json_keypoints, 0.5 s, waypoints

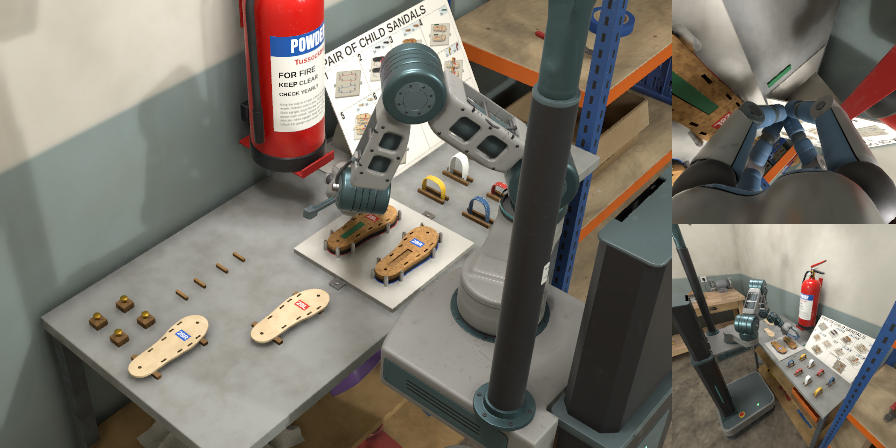R 510 -162 83, 54 -60 -58, 18 -60 78, 0, tips 0 -7 158, 15 0 159, 0 11 158, -15 0 158. Base. Camera -504 1022 1263, 52 -58 -63, -74 -67 0
{"arm": {"points": [444.3, -89.8, 153.5, 508.0, -155.9, 75.6, 511.5, -167.9, 91.2], "thumb": [0.0, -7.3, 158.5], "index": [14.5, 0.0, 158.6], "middle": [0.0, 11.3, 158.0], "ring": [-15.0, 0.0, 158.5]}, "base": [0.0, 0.0, 0.000]}

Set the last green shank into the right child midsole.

{"arm": {"points": [458.3, -96.8, 139.5, 522.1, -162.7, 61.5, 525.6, -174.7, 77.2], "thumb": [0.0, -3.7, 156.3], "index": [5.8, 0.0, 155.9], "middle": [0.0, 4.4, 155.5], "ring": [-7.1, 0.0, 155.5]}}
